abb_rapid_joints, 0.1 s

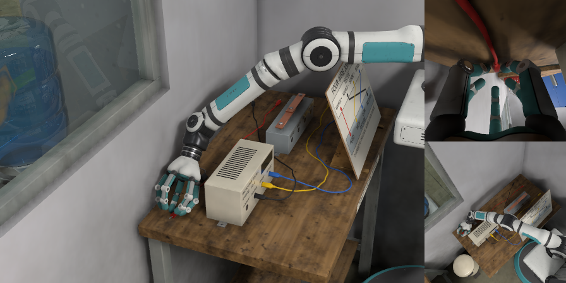R joints -21 81 49 -116 -46 43, 721 426 31, 7 72 -69, -41 65 64, 42, tips 0 -28 146, 28 -9 146, 17 23 147, -17 24 147, -28 -9 146. Torso joints 756. Base. Camera -12 1611 1069, 38 -77 -51, -91 -42 -5
MoveAbsJ [-20.8,81.0,49.5,-116.1,-46.3,42.7], vmax, fine, tool0;
g_MoveTo 41.6;
Set_thumb [0.0,-28.2,146.4];
Set_index [28.0,-8.7,146.1];
Set_middle [17.3,23.3,147.0];
Set_ring [-17.1,23.6,146.8];
Set_little [-27.6,-9.2,146.3];
Set_torso [756.3];
Set_base [0.0,0.0,0.0];

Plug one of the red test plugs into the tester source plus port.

MoveAbsJ [-20.7,81.4,49.3,-116.0,-46.3,42.5], vmax, fine, tool0;
g_MoveTo 36.7;
Set_thumb [0.0,-25.6,147.0];
Set_index [26.0,-8.1,146.6];
Set_middle [14.3,19.8,147.0];
Set_ring [-15.1,20.1,146.8];
Set_little [-25.1,-7.7,147.3];
Set_base [0.2,-0.1,0.0];
